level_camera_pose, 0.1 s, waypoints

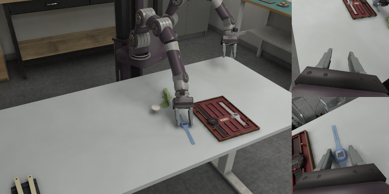R 191 850 1042, 6 69 -72, -100 0 -9, 52. L 521 756 1593, -5 71 -70, -100 0 7, 52. Base. Camera 869, 0 56 83, 100 -1 0
R548713511506569428400500491052 L630689648495571430400500507052 B500500500

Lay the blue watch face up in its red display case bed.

R548712511506569428400501492052 L630689648494571430400499508052 B500501500
